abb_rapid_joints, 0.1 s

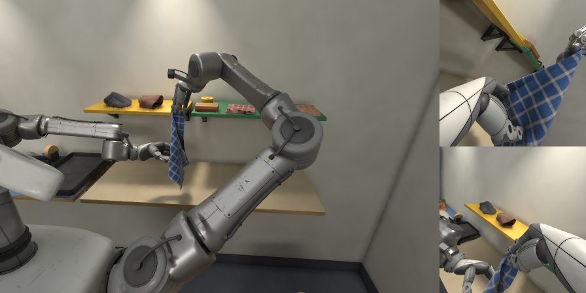R joints 123 80 -87 90 -61 60 -155, 588 -169 391, 10 33 -94, 92 32 21, 0, tips 19 54 132, 28 59 137, 6 47 131, -12 51 132. L joints 107 48 -92 101 -137 -2 -28, 574 -158 213, -33 -92 -21, -95 32 5, 47, tips 13 -19 134, 25 -82 136, 6 -83 136, -11 -83 131. Torso joints 525. Base. Camera -194 -364 622, 91 4 -42, 5 -100 2
T_ROB_R: MoveAbsJ [122.7,79.8,-87.2,90.3,-61.3,59.7,-155.4], vmax, fine, tool0;
T_ROB_R: g_MoveTo 0.0;
T_ROB_R: Set_thumb [19.2,53.8,132.2];
T_ROB_R: Set_index [27.9,59.1,137.1];
T_ROB_R: Set_middle [5.8,46.9,130.9];
T_ROB_R: Set_ring [-11.6,51.3,131.8];
T_ROB_L: MoveAbsJ [106.7,47.8,-91.5,100.5,-136.6,-1.8,-27.7], vmax, fine, tool0;
T_ROB_L: g_MoveTo 47.2;
T_ROB_L: Set_thumb [13.4,-19.1,133.8];
T_ROB_L: Set_index [24.6,-82.3,135.7];
T_ROB_L: Set_middle [6.1,-82.8,135.6];
T_ROB_L: Set_ring [-11.4,-82.9,131.2];
Set_torso [525.4];
Set_base [0.0,0.0,0.0];

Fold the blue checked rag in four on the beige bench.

T_ROB_R: MoveAbsJ [122.7,79.8,-87.2,90.3,-61.4,59.6,-155.4], vmax, fine, tool0;
T_ROB_R: Set_thumb [22.4,82.6,115.6];
T_ROB_R: Set_index [19.5,33.0,125.0];
T_ROB_R: Set_middle [5.4,44.4,129.2];
T_ROB_L: MoveAbsJ [106.8,47.9,-91.7,100.4,-136.7,-2.0,-27.7], vmax, fine, tool0;
T_ROB_L: g_MoveTo 47.0;
T_ROB_L: Set_thumb [13.8,-19.7,133.8];
T_ROB_L: Set_index [24.5,-82.1,135.7];
T_ROB_L: Set_middle [6.1,-82.8,135.5];
T_ROB_L: Set_ring [-11.4,-83.0,131.2];
Set_base [-0.1,0.0,0.0];
